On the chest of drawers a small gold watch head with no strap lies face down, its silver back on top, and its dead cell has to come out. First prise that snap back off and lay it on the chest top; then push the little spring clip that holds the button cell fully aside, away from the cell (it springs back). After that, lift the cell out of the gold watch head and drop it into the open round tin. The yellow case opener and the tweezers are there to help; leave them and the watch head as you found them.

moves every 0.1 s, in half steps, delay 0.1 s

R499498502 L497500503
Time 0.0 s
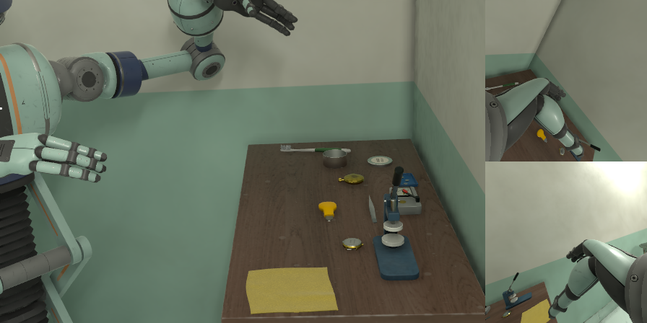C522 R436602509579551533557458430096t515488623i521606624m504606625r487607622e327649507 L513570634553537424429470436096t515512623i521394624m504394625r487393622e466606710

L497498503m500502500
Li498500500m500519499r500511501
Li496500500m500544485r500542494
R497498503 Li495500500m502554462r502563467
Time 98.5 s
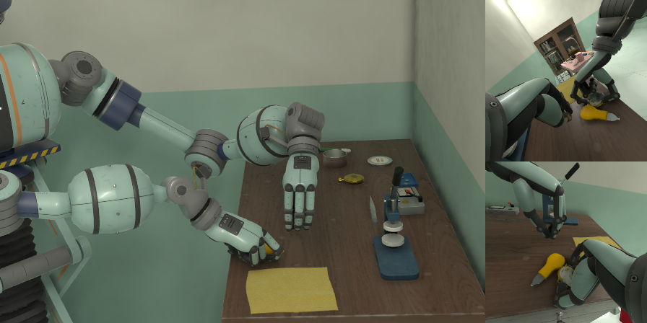C522 R499676566520591536589499454027t521519606i518576605m506545563r490544556e386626538 L517660573491598481504519598000t515456623i521446625m504449625r488449622e470651656

R493502504t499498501i500501502
R495500503t498498501 Lt501496500i499503499
hold
hold
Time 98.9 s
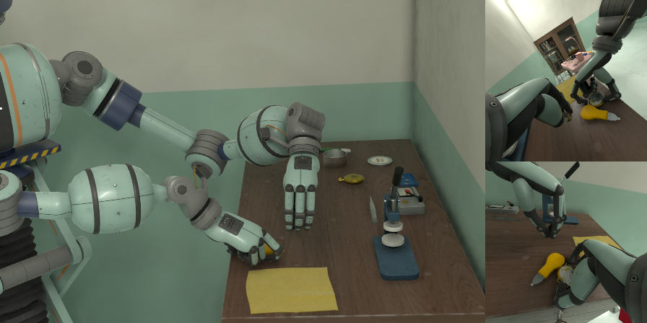C522 R499676566519591536589500454029t521517607i518577607m506544564r490544556e386625538 L518660573490598482504519598000t515456624i521446625m504449625r488449622e470651656

hold
R495494503 Li500503499
R492486502t499499501 Lt500497498
R489484497t500499500
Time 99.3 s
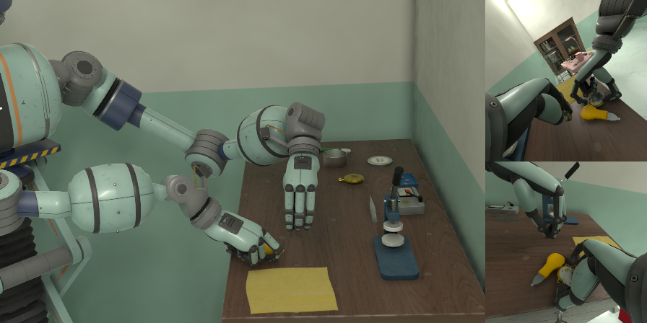C522 R498675566519591536589500454029t520517607i518578607m506544564r490544556e386625538 L518660573490598482504519598000t515456624i521446626m504448625r488449622e470651656

R483490492t499499500i499500500m500500504r500498504
R481498491t497499500m500500506r500499505
R483500492i498501500m500499507r500499505
R488500495m500500506r500499505
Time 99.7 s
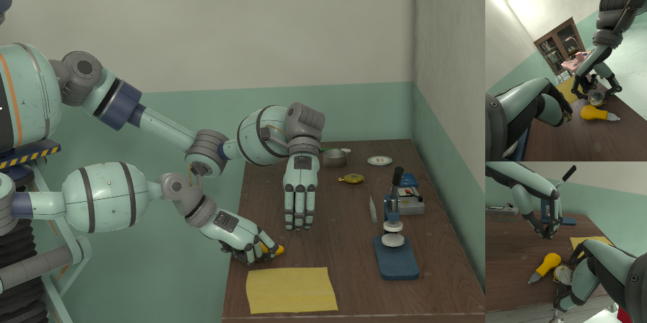C522 R496674564519591536589500454030t518516607i517578607m506544569r490542560e385624534 L518660573490598482504519598000t515456623i521446626m504448625r488449622e470651656

Rt499500500m500500504r500499504
Rr500499504
R495498503m500500501r500499502
Rt499501499i500498500m500500501
R495498503t500504499i500495500
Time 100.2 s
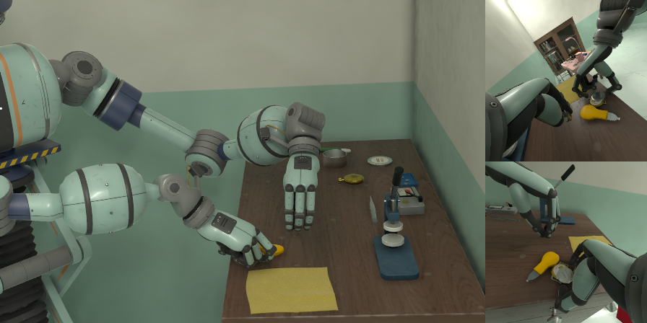C522 R495674563519591536589500454030t516516607i516578607m506544574r490540566e384625533 L518660573490598482504519598000t515456623i521446626m504448625r488449622e470651656

R495498503
Rt501505500i501495501
R495498503i501495500
Ri501495500
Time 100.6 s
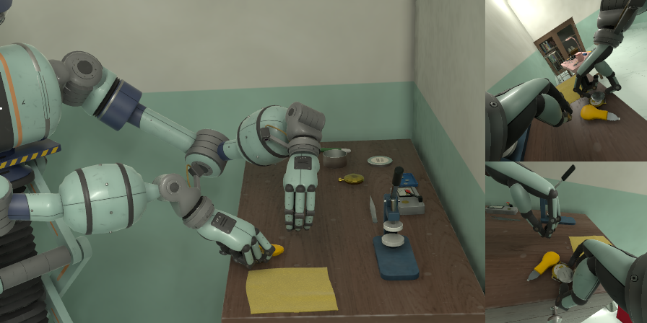C522 R495674564519591536589500454024t516520606i517573607m506544574r490540566e384625533 L518660573490598482504519598000t515456623i521446626m504448625r488449622e470651656

Rt500502500i500495500
Ri500495500
Rt500503500i500495500
Rt500500499i500499499
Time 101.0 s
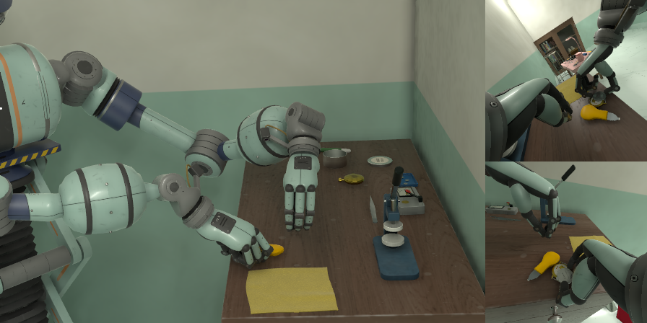C522 R495674564519591536589500454018t517523607i517567608m506544574r490540566e384625533 L518660573490598482504519598000t515456623i521446626m504448625r488449622e470651656

Rt500503498i500497498m500500498r500500498
Rt500504498m500500497r500500497
Rm500500497r500500497
Rt500501499i501496499m500500497r500500497
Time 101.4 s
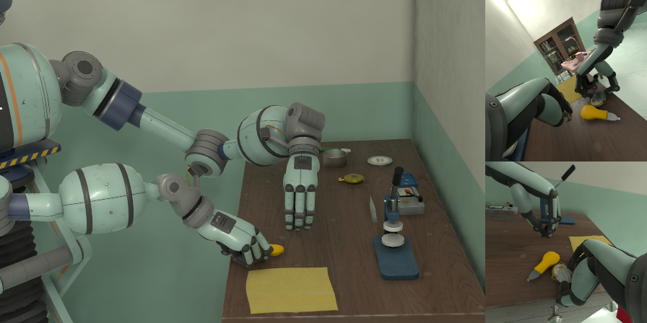C522 R495674564519591536589500454017t517524607i517568608m506544572r490540564e384625533 L518660573490598482504519598000t515456623i521446626m504448625r488449622e470651656

Rm500500497
Rm500500497r500501498
hold
hold
R494492502
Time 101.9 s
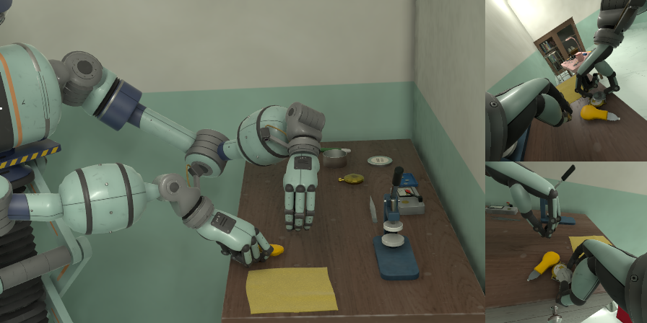C522 R495674564519591536589500454018t517523606i518568608m506544568r490541560e384625533 L518660573490598482504519598000t515456623i521446626m504448625r488449622e470651656

R494488502
R492486492
R488488485
R483494475
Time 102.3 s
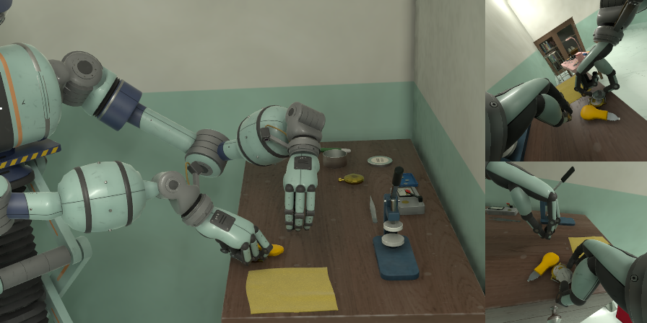C522 R495673563519591536589500454018t517523606i518568608m506544568r490541560e383624532 L518660573490598482504519598000t515456623i521446626m504448625r488449622e470651656

R483498475
R484506479
R489508488
R492508494
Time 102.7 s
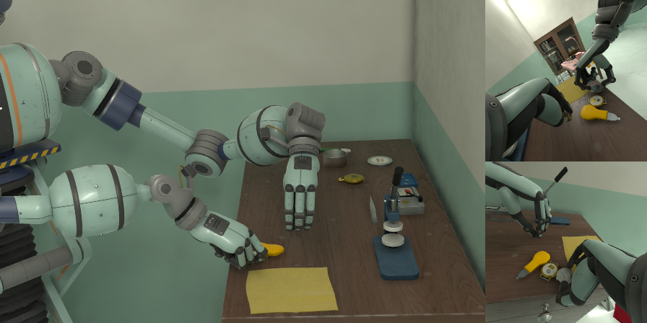C522 R492672558519591536589500454018t517523606i518568608m506544568r490541560e380624528 L518660573490598482504519598000t515456623i521446626m504448625r488449622e470651656

hold
hold
R495498503
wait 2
R497500503
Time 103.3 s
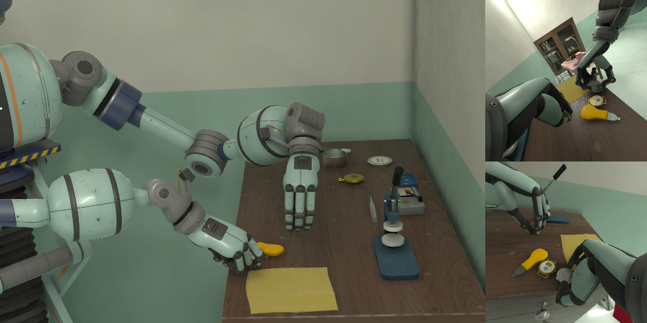C522 R492674557519591536589500454018t517523606i518568608m506544568r490541560e380624527 L518660573490598482504519598000t515456623i521446626m504448625r488449622e470651656

R497502503
R497504503 Lt501496500
R497506503
R497506503
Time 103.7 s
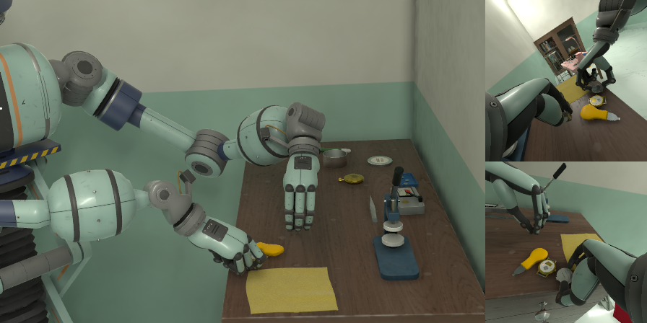C522 R492674557519591536589500454018t517523606i518568608m506544568r490541560e380625528 L518660573490598482504519598000t515456624i521446626m504448625r488449622e470651656

R497504503 Lt500497498
R496504501
R497504503
R497498503
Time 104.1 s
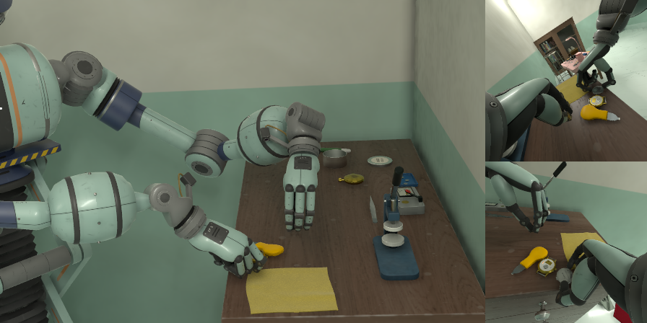C522 R492676557519591536589500454018t517523606i518568608m506544568r490541560e380625528 L518660573490598482504519598000t515456624i521446626m504448625r488449622e470651656

hold
hold
R495498503
hold
hold
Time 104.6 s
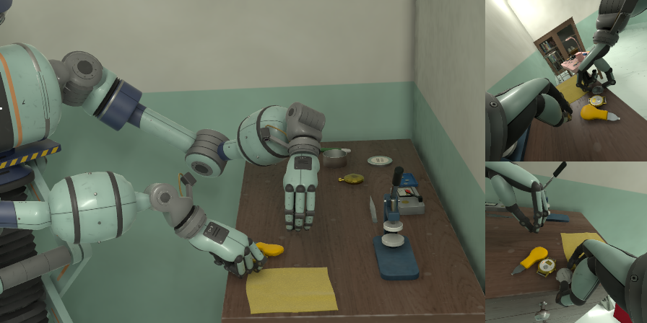C522 R492676557519591536589500454018t517523606i518568608m506544568r490541560e380625528 L518660573490598482504519598000t515456623i521446626m504448625r488449622e470651656

Rt500502499
Rt500501499i500498499m500500501r500500501
Rt499498500i499503500m500500503r500499503
Rt499494501i499508500m500500506r500499505
Rt499494501i499509500
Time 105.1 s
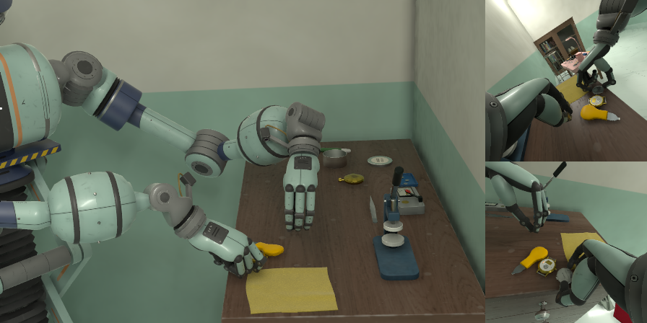C522 R492676557519591536589500454018t517523606i517568608m506544569r490541562e380625528 L518660573490598482504519598000t515456623i521446626m504448625r488449622e470651656

Ri499508500m500500503r500500503
Rt499498500r500500501
Rt499498500i500501500
hold
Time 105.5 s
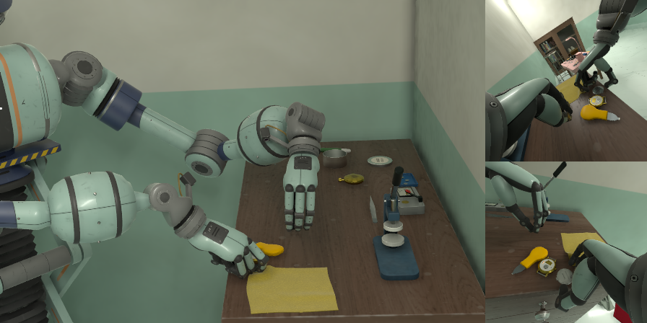C522 R492675557519591536589500454029t516517607i516578608m506543574r490540566e380625528 L518660573490598482504519598000t515456623i521446626m504448625r488449622e470651656

hold
R497496503
R497492503
R497486503 L497498503
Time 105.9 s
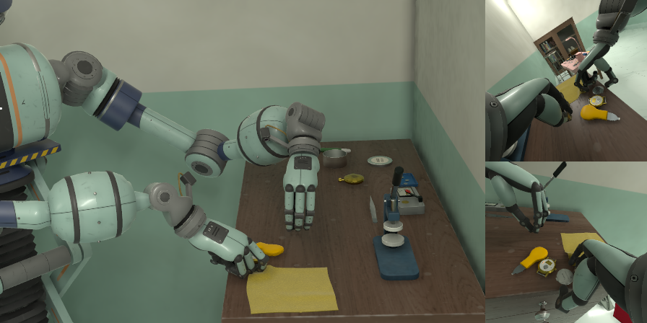C522 R492675557519591536589500454030t515516607i516578608m506543574r490540566e380625528 L518660573490598482504519598000t515456623i521446626m504448625r488449622e470651656

R497478503
R499470504t501501500 Lt501496500
R500474506
hold
